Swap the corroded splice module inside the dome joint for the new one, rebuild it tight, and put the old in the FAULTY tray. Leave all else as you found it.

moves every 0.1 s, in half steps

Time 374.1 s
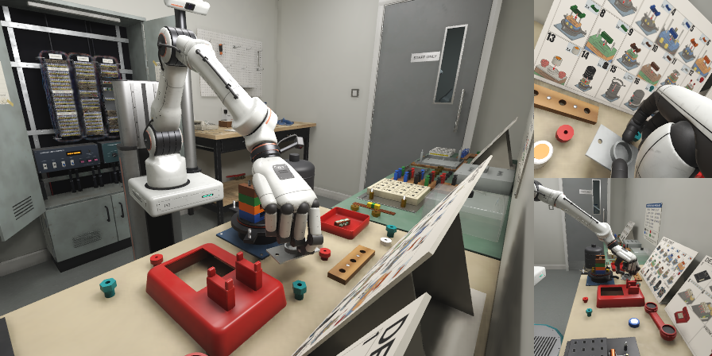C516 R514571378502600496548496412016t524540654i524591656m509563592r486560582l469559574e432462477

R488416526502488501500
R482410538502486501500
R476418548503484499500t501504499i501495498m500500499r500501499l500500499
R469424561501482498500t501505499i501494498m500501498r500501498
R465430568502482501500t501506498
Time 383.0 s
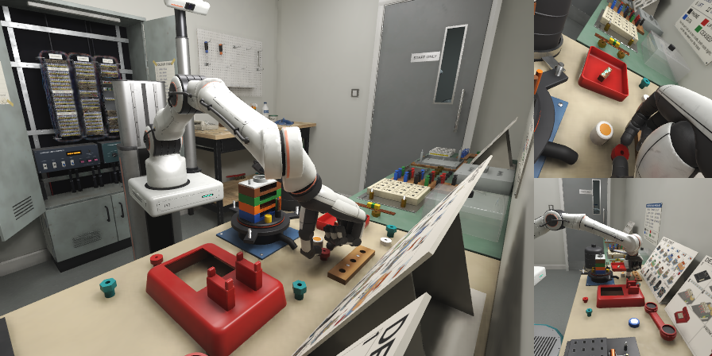C516 R534583389503600502586496551008t524544655i525585657m509562598r486557589l470556579e447496448

R499496502t501508497i501493497m500500496r500501496l501501497
R499494502i501492496m500500496r500501496l500501497
R497490501
R497484501t501510497i502491496m500501497r500501497l500501497
R497478501t501509497i502492496m500501497r500501497
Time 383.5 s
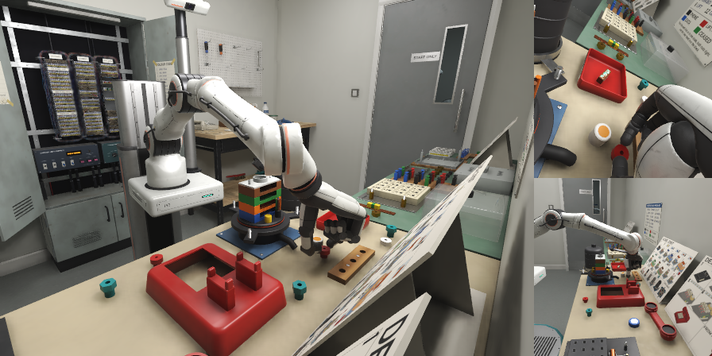C516 R534581390503600502586496551008t524544655i525584657m509562593r486558583l469558575e446496449

R499478502t500506498i501495498m500501497r500501497l500501497
Rm500501497r499502498
hold
Rr499502499
R497498501
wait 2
R497496501
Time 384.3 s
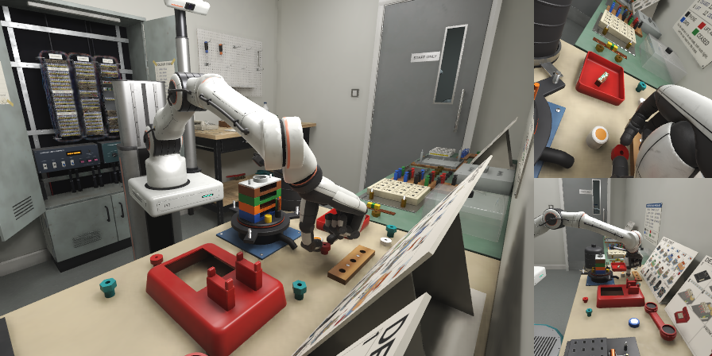C516 R534579390503600502586496551009t524544655i525585657m509564590r485561580l469559573e446495449

hold
hold
hold
R496478503500498500500
R493456505500496500500
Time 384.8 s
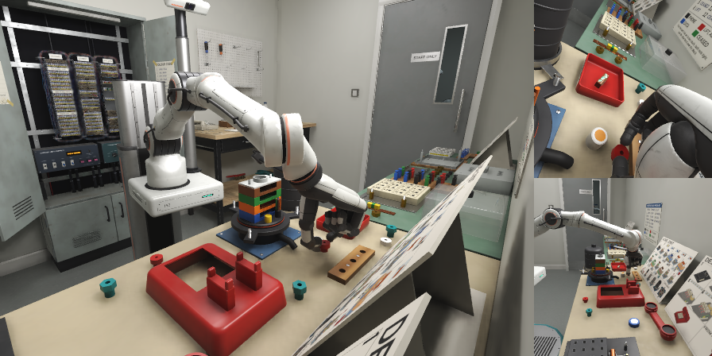C516 R533576390503600502586496552009t524544655i525585657m509564590r485561580l469559573e446495449

R481436510500494500500
R466426516504490502500
R446414523504486502500t501506497i501494497r500501499l500501500
R428408532505480503500t501507497i501493497
R415410538507478504500t501508496i501492496
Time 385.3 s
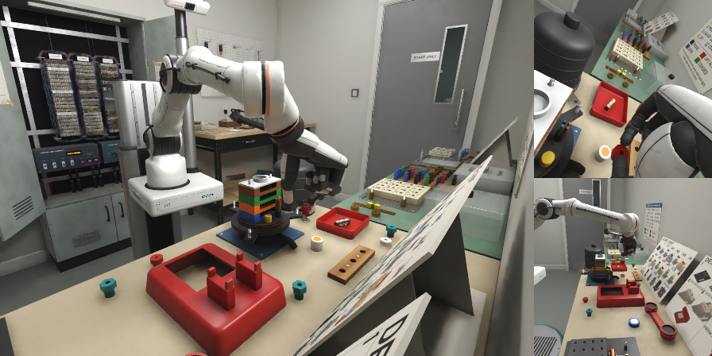C516 R520554396502600504578496562009t524544655i525585657m509564590r486561580l468560572e440484454

R410414540506476506500t501509496i501491496
R405420544506476506500t501510496l501500500
R405428544508478507500t501511496i502490495m500500499
R409440542508482507500r500500499
R419458536506486506500
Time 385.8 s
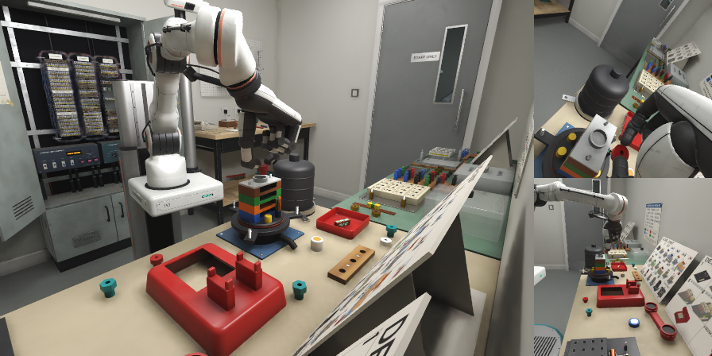C516 R498537406500600506566496575009t524544655i525585658m509564589r486561580l469560572e429469463

R445490527506490506500
R468516517
R486520508
R494508503
hold
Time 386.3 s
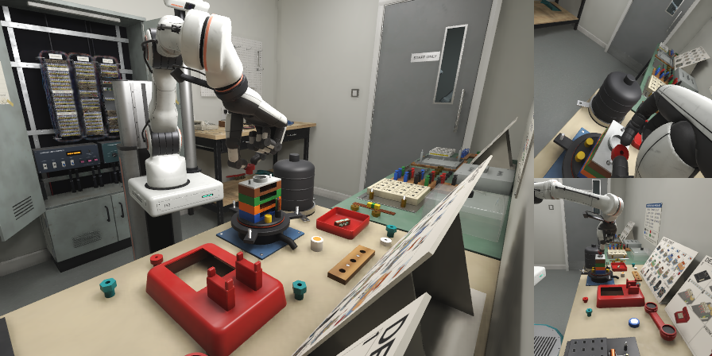C516 R490538410497600508563495578009t524544655i525585658m509564589r486561580l469560572e426466466

hold
R499506502
R499514502
R499516502
R499512502
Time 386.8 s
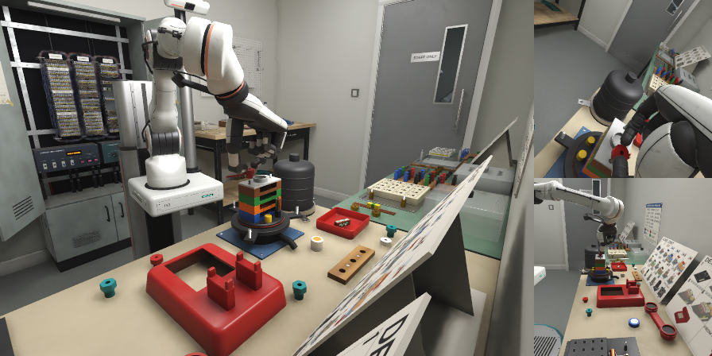C516 R490540410497600509563495578009t524544655i525585658m509564589r486561580l469560572e426466466

R497512501
R497510501
R497506501
hold
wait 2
R499500502t502516493i503485492m500500501r500500501
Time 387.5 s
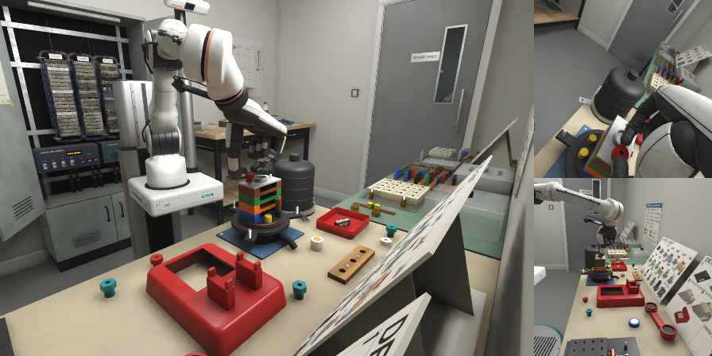C516 R490543410497600509563495578009t524544655i525585658m509564589r486561580l469560572e426466465

R499504502t503520490i504481489
Rt503521490r499500500
R497502501500506500500i503480489r500500499
R496500503500536500500m500500499
R495502502499570502500
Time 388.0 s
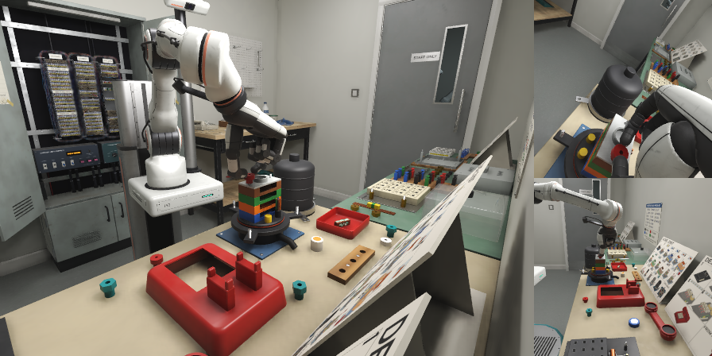C516 R490543410497600509571495571008t524544655i526584658m509564590r486561580l469560572e424464467

R496502500497590501500
R496502500498596499500
R495502502496596498500
R495502502496590498500
R494502503496580500500
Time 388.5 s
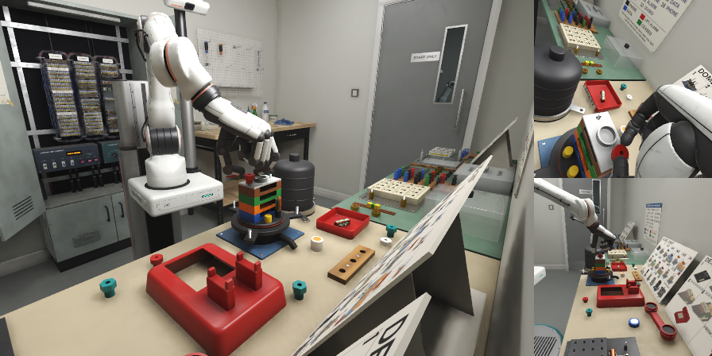C516 R490543409505600508600496493008t523544655i525584658m509564589r486561580l469560572e411452490

R494502503497574501500
R495502504497562501500
R495502504497548501500
R495504504497540501500
R495504504497538501500
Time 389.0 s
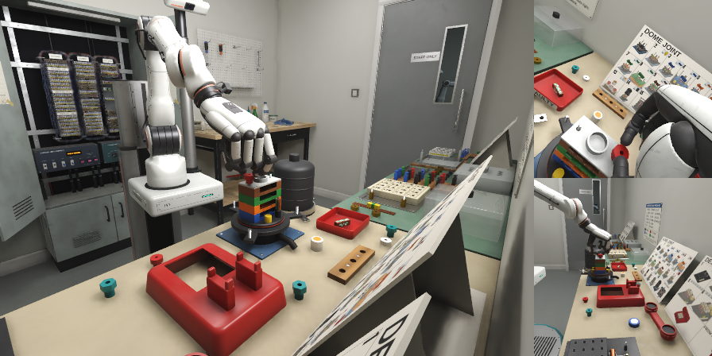C516 R489543409508600504582496443008t523544655i525585658m509564589r486561580l469560572e405449506

R495504504499538502500
R495504504499540502500
R495504504499538502500
R495504504499536502500
R495504504499536502500
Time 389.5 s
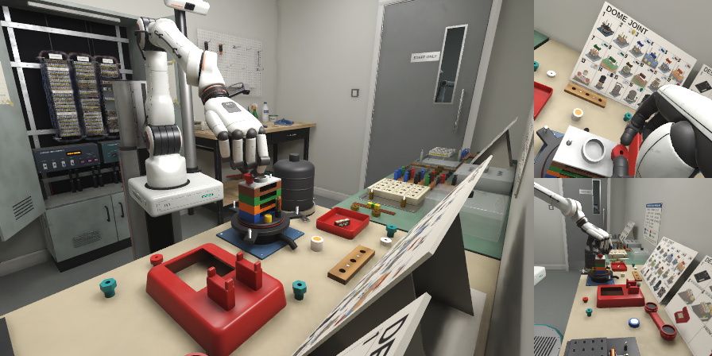C516 R489543409509600501557496418008t524544655i525585658m509564589r486561580l469560572e402448511

R497504505499536502500
R497504505499536502500
R497504505499536502500
R495504504501538503500
R495504504501546503500
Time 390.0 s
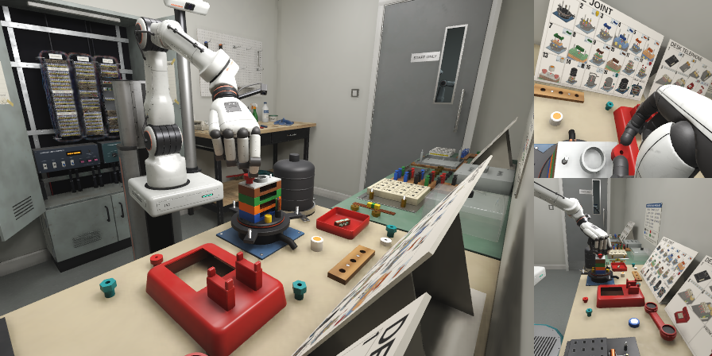C516 R489543409509600498526495404008t524545655i525585658m509564589r486561580l469560572e401448512

R497504505499554502500
R497504505499558502500
R497504505499564502500
R497504505501576503500
R498502504501586503500
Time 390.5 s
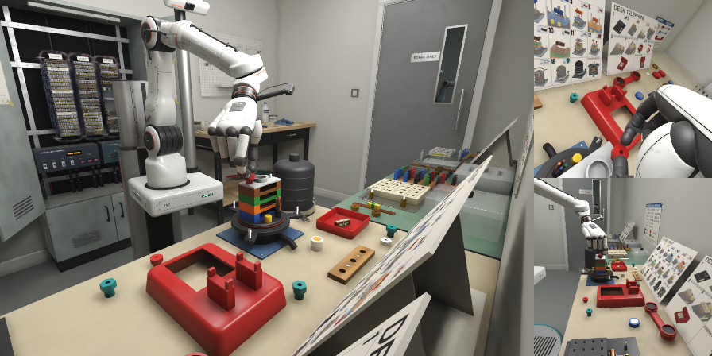C516 R489543410506600493468495405008t524544655i525585658m509564589r486561580l469560572e411449505

R498502504501590503500
R498502504501592503500
R500502504502596501500
R501502503502594501500
R501502503502594501500
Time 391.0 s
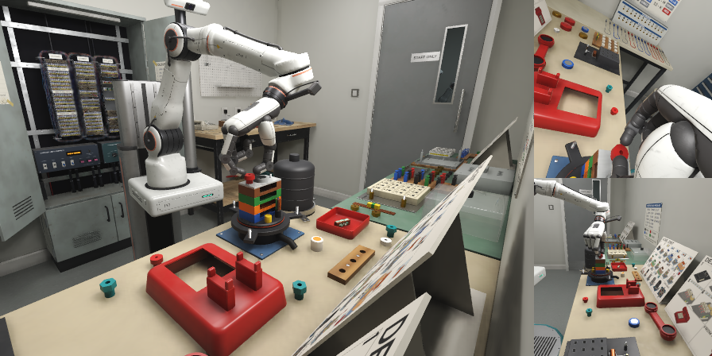C516 R489543410499600490407495464008t524544655i525585658m509564589r486561580l469560572e435458490

R501502503502568501500
R499500502502530501500t503520491
Rt502510496i502490495
R497498501t501500500i500499500
R497496501500500500500t500499500i500501500
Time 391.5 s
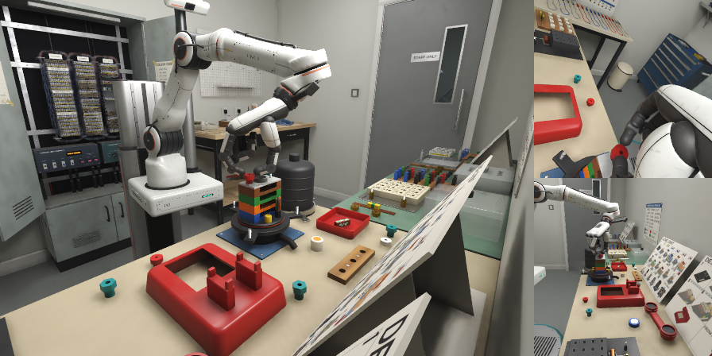C516 R489543411496600492400495494009t524544655i525585658m509564589r486561580l469560572e442464483

Rt500498500i500502500
Rt500497500i500503500
Rt500494499i499508499m500499505r500498503l500499502
Rt500497500m500498510r500499505l501497507
Rt500499500m500497511r500495507l500498505
Rt500501500i500501499m499499510r500498508l501498507
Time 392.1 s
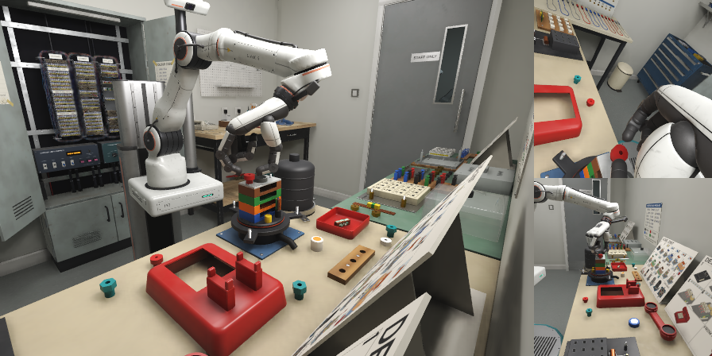C516 R489543410495600492400495494016t524539655i525593657m509561598r486559585l469557578e442464483

R498500499500476500500m499501507r500499507l501499506
R498502499500438500500t500501500
R497500501501412498500r500500503
R497498501501404498500m500500501r500500502l500500502
R497498501501404498500
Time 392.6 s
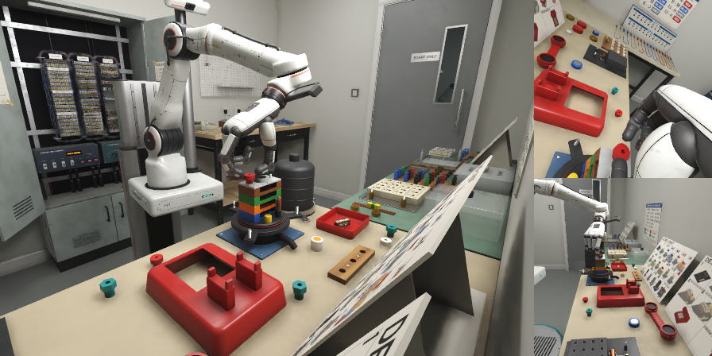C516 R489544410500600492420495440015t524541655i525593656m509562605r486557593l470556584e429455494

R496498503501406498500
R496496503501404498500
R495496502501404498500
R496498500498410499500
R497498501499430497500
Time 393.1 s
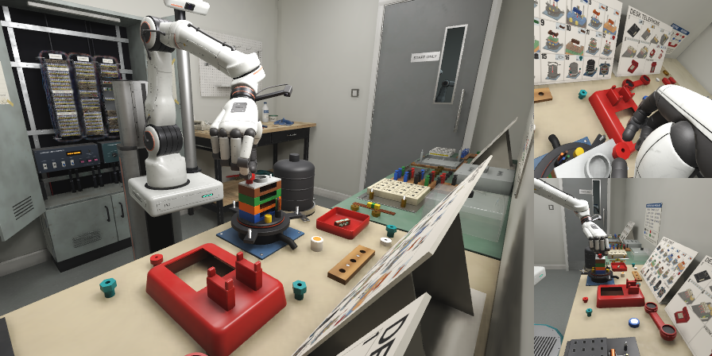C516 R489544410504600496487497401015t524541655i525593656m509562605r486557594l469556585e407449508

R499498502499442497500
R498496499499448497500
R496496498499452497500
R496498498499458497500
R498498499498462499500
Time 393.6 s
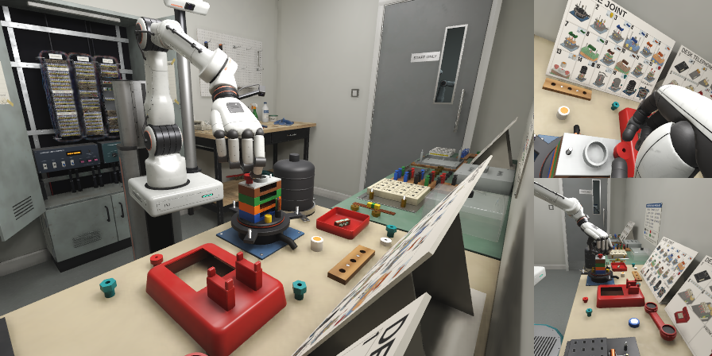C516 R489544410505600499542496409015t524541655i525593656m509562605r486557594l469556585e401448512

R498498499500464500500
R498498499501464498500
R498498499501464498500
R498498499501462498500
R498498499501462498500
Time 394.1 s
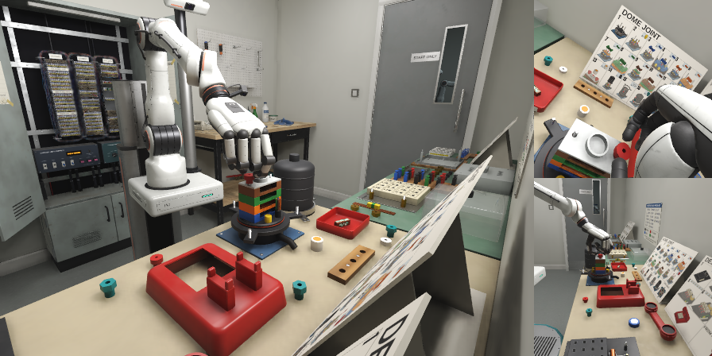C516 R489544410505600500570497429015t524541655i525593656m509562605r486557594l469556585e402448510

R498498499499460497500
R500498500498460499500
R498500499500460500500
R498498499501454498500
R498498499501444498500
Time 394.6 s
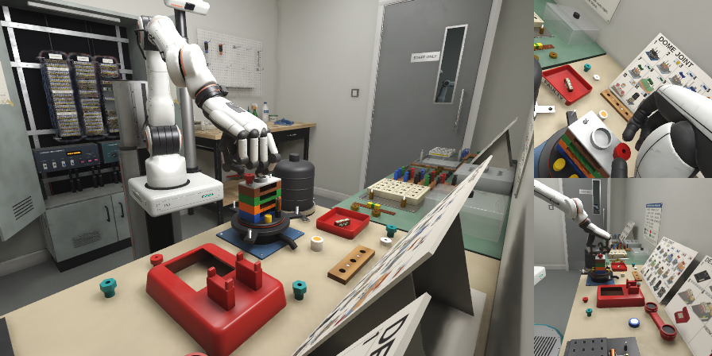C516 R489543410504600500592496462015t524541655i525593656m509562605r486557594l469556585e406449503

R500498500500438500500
R500500500502432501500
R498500499502420501500
R498500499500410500500
R498502499500404500500
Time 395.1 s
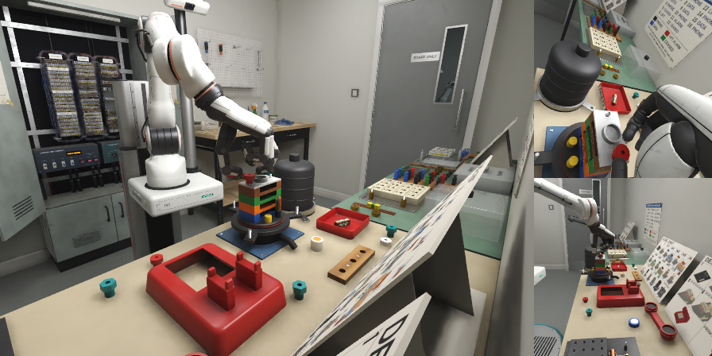C516 R489543410503600500595497531015t524541655i525593656m509562605r486557594l469556585e414454484

R497504501502420501500t500505500i500495500
R499506502504460502500
Ri500495500
Rt500502500i500495500
R497500501t500497500i500495500
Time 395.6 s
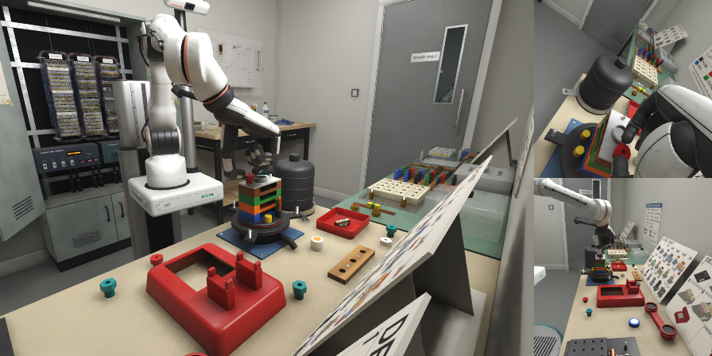C516 R489544410503600501578497563008t524545655i525588657m509562605r486557594l469556585e420459474

R497500501502502501500i500495500
R497500501500520500500t501503498i501497498m500500499r500500499l501500499
R497500501500556500500t501504498m500500498r500500498l501500498
R495500502500584500500t501506498i501496498m500500497r500500497l501500497
R495498502498590499500m500500497r500500497l500500497
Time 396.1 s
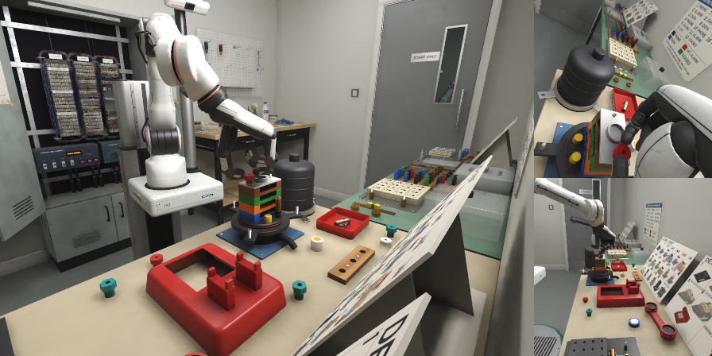C516 R489544410502600502595497531008t524544654i526586656m509562603r486557592l470556583e415454483

R496498503496586500500i500494498m500500497r500501497l500500497
R496500503496580500500t501505499m500500497
R496500503496566500500t500506498i501493497r500501498l500501498
R496500503496554500500i501492497m500500498r499500498
R495502502497550501500
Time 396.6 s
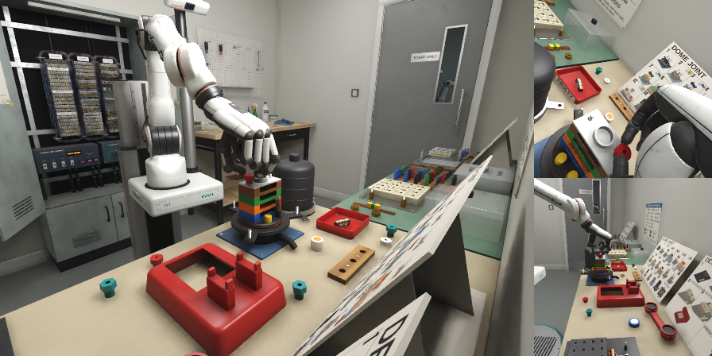C516 R489544410503600500594497465008t524545654i525587657m509562599r486558588l469557579e406449502

R495502502497550501500t501508498i502491496m500501498r500500498l501500499
R495502502497544501500
R495502502497540501500t501508497i502489495l501500499
R496502503497538501500
R496502503497536501500t501509496i502488494m500500498r499501498l500501499
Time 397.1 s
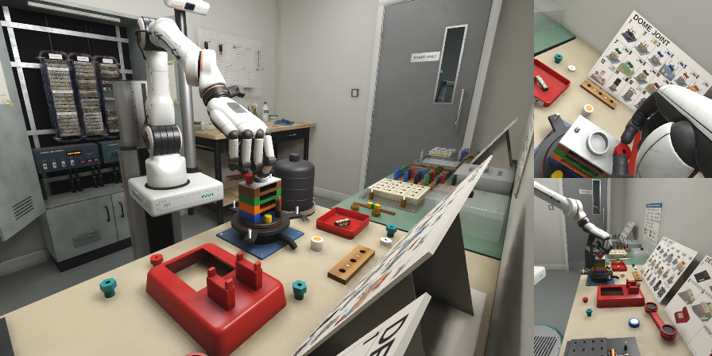C516 R489544410502600498572497431008t525546654i525587657m509563597r486558586l470557578e403448510

R496502503500536500500
R496502503500536500500t500510496i502486494l500500499
R495502504499538502500
R495502504499540502500t500511496i502485493m500500499r500501498l501500499
R496504503499542502500
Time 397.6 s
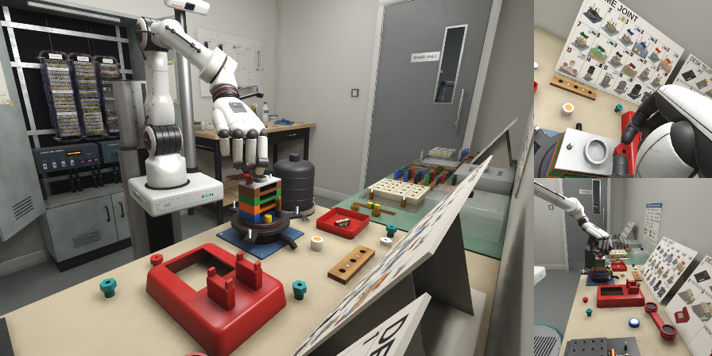C516 R489544410502600497543497410008t525546654i525587657m509563595r486559584l469557577e402448511

R496504503499540502500t500512495i503484492m500500498l501501498
R496502503499540502500
R496502503499554502500t501513494i504483491r500501499
R496502503499576502500
R496502503499590502500t501515494i503482491m500501498r500501498l500500499
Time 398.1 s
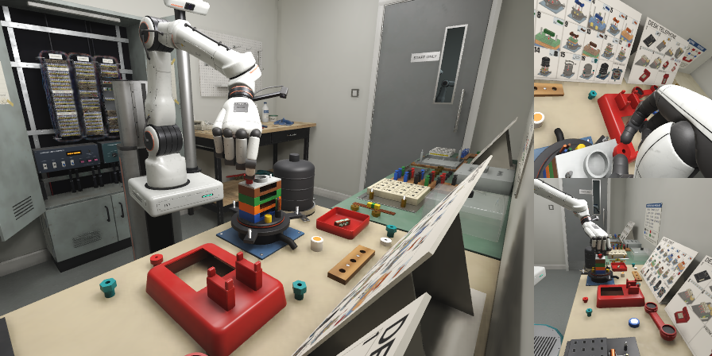C516 R489544410500600497495497400007t525546654i527587657m509563593r486560583l470558575e409449506

R497502501499592502500
R499502502501592503500t501516493i502481490
R497500501501592503500
R497500501501596503500t501517493i504480489m500500499r500500499l500501499
R499500502501596503500t501518492i504480488
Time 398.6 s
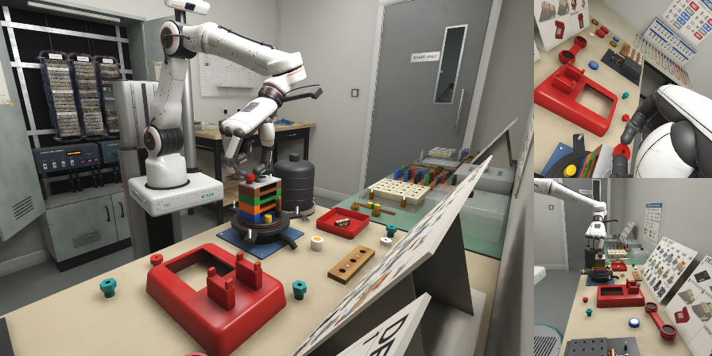C516 R489544410498600498420497441008t525546655i526587658m509564591r486560581l469559574e431456492

R499500502501596503500
R500502500500584500500m500500499r499501499l501500499
R500502500500548500500
R497500501t502512495i501486493r500500499
Rt501503499i500497499r501500500l500500501
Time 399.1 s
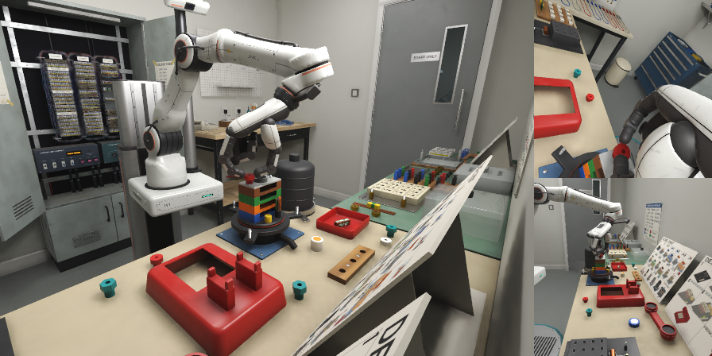C516 R489544410496600499400496494008t524546655i528586658m509564590r485561580l469559572e443466480

R499498502t501499500i500501500m500500501
Rt500498500i500502500r500500501
Rt500497500i500503500
R497498501t500497500i500503500
Rt500496500i499505500m500499504r500499502l500499502
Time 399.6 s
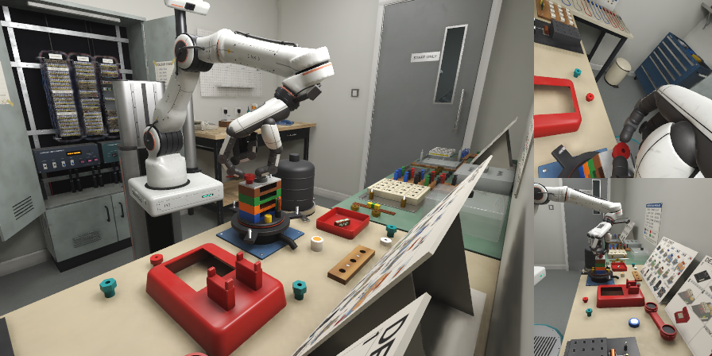C516 R489544410496600500400496493011t524544655i528589658m509564590r486561581l468559573e443466480

Ri498503499m500499508r500498506l501498505
Rt500498500i497502499m500500509r499499506l501497507
R497498501500488500500m500500508r499499506l501498506
R497496501500452500500m500499507r499501505l500500504
R496496503500418500500i499500500r500500503l501500502
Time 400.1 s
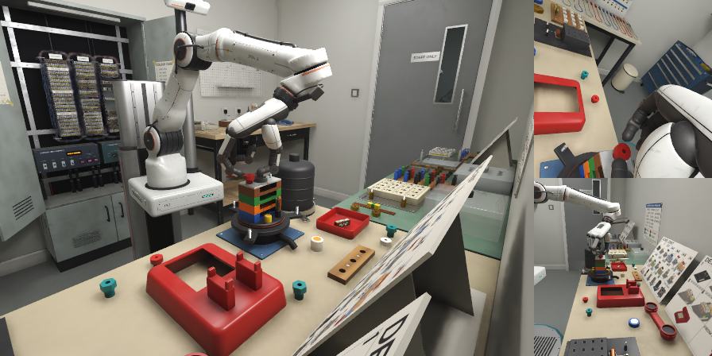C516 R489544410496600500401496485016t524540655i525593657m509563601r485559588l469556581e441463483

R496494503501406498500t500501500r500500503l501500502
R496496503501402498500m500500501
R497498501499404497500r500499502l501499502
R496498503499406497500
R496496503499408497500r500499501
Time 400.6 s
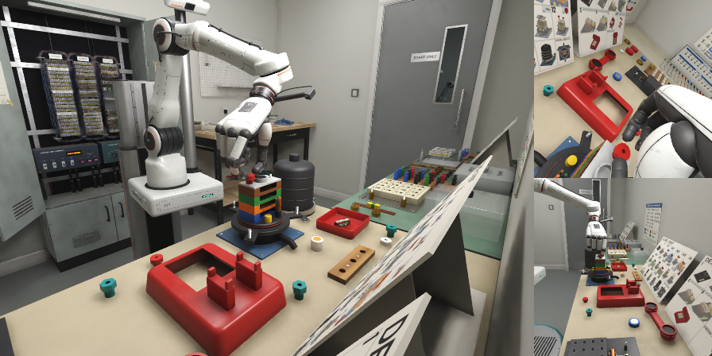C516 R489544410497600498456497410015t524541655i524593657m509561605r486558593l470555584e419451500

R496496503497414496500r500499501
R496498503497424496500
R497498501499428497500
R497498501500440496500
R496496500500454496500
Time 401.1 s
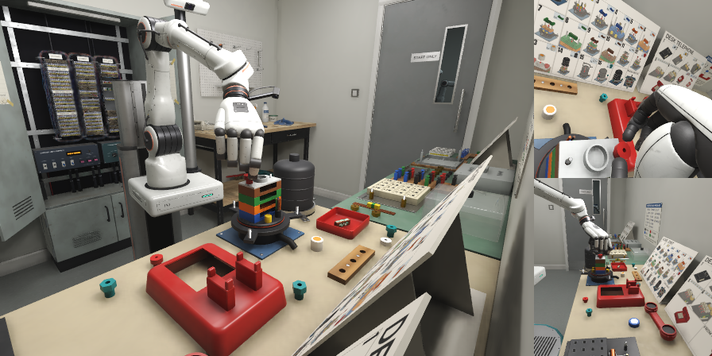C516 R489544410500600497526497403015t524541655i524593657m509561605r486557593l470555585e404448510

R496496498499462497500
R498498499499462497500
R498500499501462498500
R498498499501464498500
R498498499501464498500
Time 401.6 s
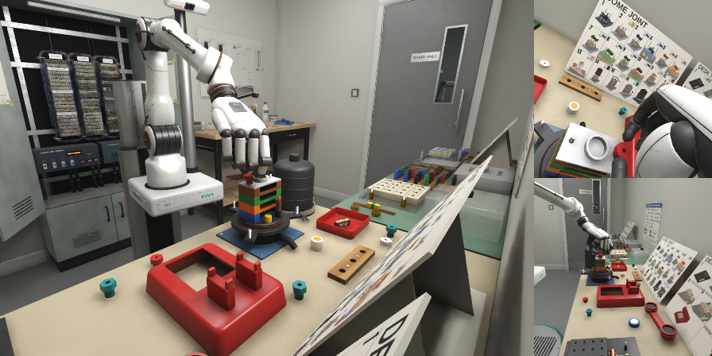C516 R489544410501600497558497418015t524541655i524593657m509561605r486557594l470555585e402448511

R497498501501462498500
R497498501501464498500
R498498499501464498500
R498500499501464498500
R498500499502464496500
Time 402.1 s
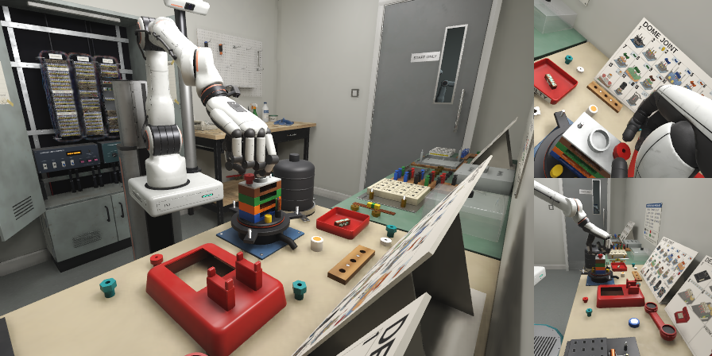C516 R489543410501600497580497441015t524541655i524593657m509561605r486557594l470555585e403448508

R500498500504460497500
R500498500503450499500
R498498499501444498500
R498498499501442498500
R498498499503434499500
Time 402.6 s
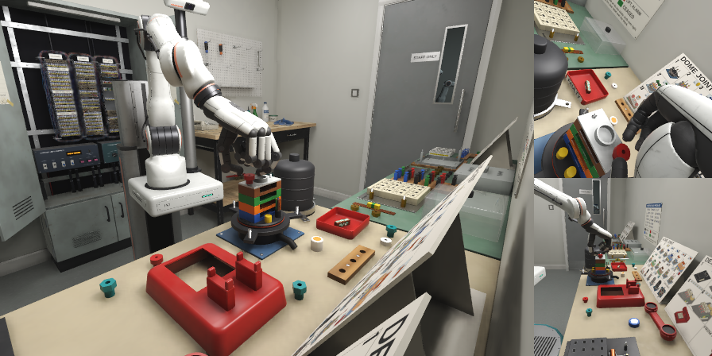C516 R489543410503600498599497487015t524541655i524593657m509561605r486557594l470555585e408450498

R498500499504422500500
R498502499504412500500
R498502499504406500500
R500502500504404502500
R500504500504426502500t500504500i501495500
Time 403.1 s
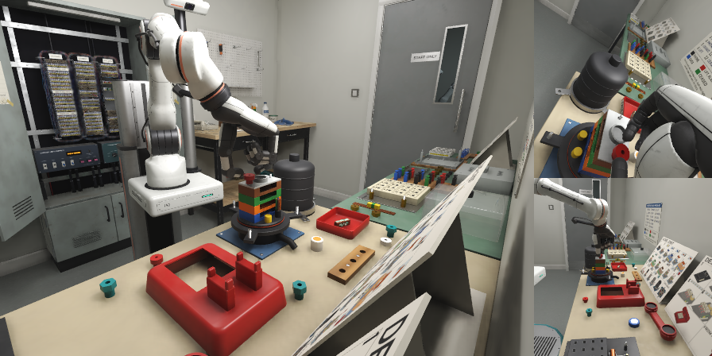C516 R489543410504600500577497564015t524541655i524593657m509561605r486557594l470555585e419459475

R499504502505466503500
R496502503t500504500i501495500
Ri500495500
Rt500497500i500495500
R497500501499502502500t500498499i500499499
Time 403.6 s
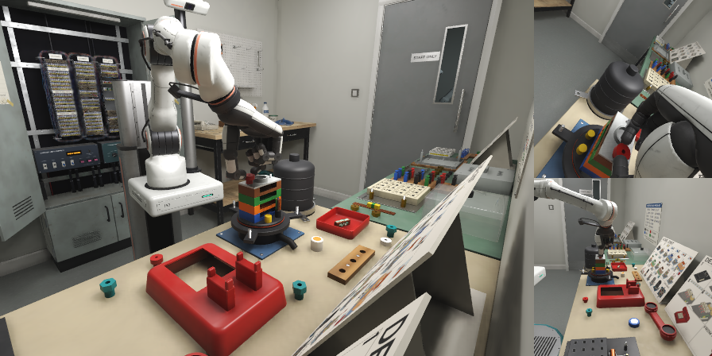C516 R489544410502600503566496575008t524544655i525587657m509561605r486557594l470555585e423462470

R497500501499524502500t501502499i501497498m500500499r500500499l500500499
R497500501500562500500m500500497r500500497l500501498
R495498502498586499500t500504499i500496499l500501497
R496498503498594499500t500504499i500495498m500500497r500500497
R496500503496594498500m500500498l501500498
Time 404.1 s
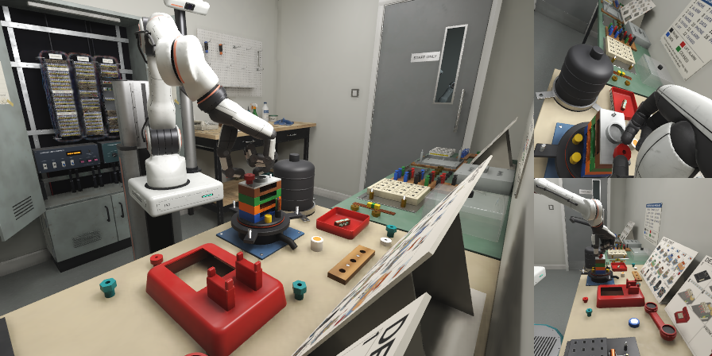C516 R489544410502600502596497528008t524544654i525586657m509561602r486557590l469556582e414454484

R495500502496584498500t501505499i501494498m500500497r500501498l501500498
R495500502496570498500i501493497r500501498
R496500503496560500500t501506498r500501498l500501498
R496502503497556501500i502491496m500501498
R496502503497552501500t501507498r500500498
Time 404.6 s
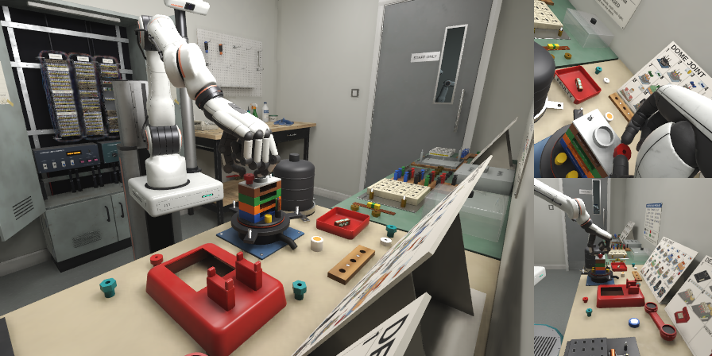C516 R489544410503600500593497464008t524545654i525587657m509562599r486558588l469557579e406449503

R496502503497544501500i502490496l501500499
R496502503497538501500
R496502503497536501500t501508497i501489495m500500499r500501498l501500499
R495502504497538501500
R495502504500538500500t501509496i502488494m500500498l500500499
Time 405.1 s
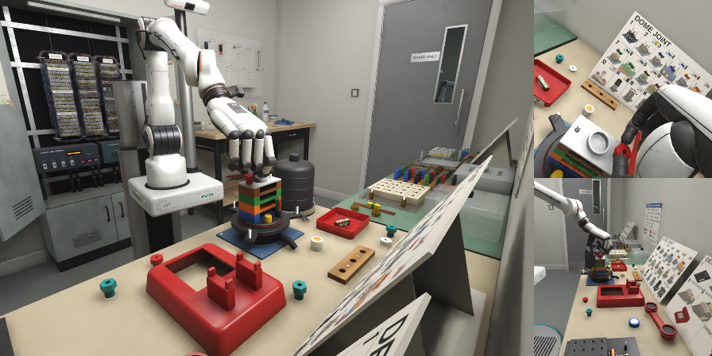C516 R489544410502600498573497431008t525546654i525587657m509563597r486559585l470557578e403448510

R496502503500536500500
R495502504499536502500t501510496i503486494m500500498r499501499l500501499
R495502504499536502500
R495504504499536502500t500511496i502485493m500500498r500501498l501501499
R495504504499538502500t500512495l501500499
